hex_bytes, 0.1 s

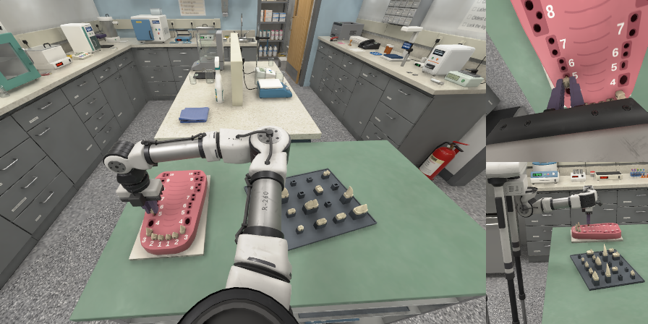R -300 522 347, 0 100 -1, 100 1 6, 12. Base. Head -3 42. Camera 608, 0 67 74, 100 0 0

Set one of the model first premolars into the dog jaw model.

805804837800800800FFF800800800800800
